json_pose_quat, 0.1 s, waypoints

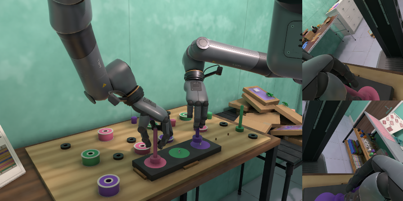R 411 -70 119, 1 0 -100, -71 70 0, 0, tips 17 38 123, 24 53 124, 6 56 126, -14 43 56. L 430 104 99, 1 0 -100, 68 73 1, 17, tips 17 -30 124, 25 -64 125, 6 -64 124, -13 -40 67. Camera -78 562 447, 72 -63 -31, -66 -75 0
{"right": {"position": [0.411, -0.070, 0.119], "rotation": [0.004, -0.386, 0.922, 0.000], "gripper": 0.000, "thumb": [0.017, 0.038, 0.123], "index": [0.024, 0.053, 0.124], "middle": [0.006, 0.056, 0.126], "ring": [-0.014, 0.043, 0.056]}, "left": {"position": [0.430, 0.104, 0.099], "rotation": [0.006, 0.366, 0.931, 0.001], "gripper": 0.017, "thumb": [0.017, -0.030, 0.124], "index": [0.025, -0.064, 0.125], "middle": [0.006, -0.064, 0.124], "ring": [-0.013, -0.040, 0.067]}}

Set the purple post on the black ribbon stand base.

{"right": {"position": [0.412, -0.078, 0.116], "rotation": [0.003, -0.386, 0.922, -0.002], "gripper": 0.001, "thumb": [0.018, 0.053, 0.118], "index": [0.024, 0.049, 0.122], "middle": [0.006, 0.044, 0.120], "ring": [-0.013, 0.042, 0.057]}, "left": {"rotation": [0.005, 0.360, 0.933, -0.002], "thumb": [0.017, -0.029, 0.123], "ring": [-0.013, -0.040, 0.066]}}
